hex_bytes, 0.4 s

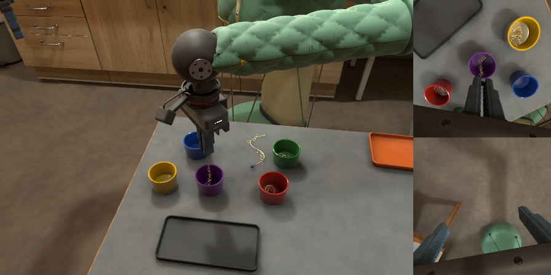R -538 381 887, 0 100 0, -50 0 87, 110. L -34 501 513, 0 100 0, -50 0 87, 6. Camera 634, -5 68 73, 100 7 0

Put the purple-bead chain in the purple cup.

8007FF8008008008000007FA804BB8800800800FFF
